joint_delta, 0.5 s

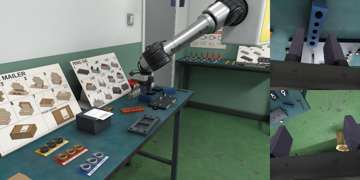R joints 123 24 -108 69 119 -98 42, 598 -170 1393, 0 0 -100, 0 -100 0, 94. L joints 34 54 -60 102 57 -79 50, 435 328 872, 0 0 -100, 12 -99 0, 37. Torso joints 461. Base. Camera -418 1217 1271, 69 -65 -31, -68 -73 0

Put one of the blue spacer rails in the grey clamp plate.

L480473490444477540481500 B500500500
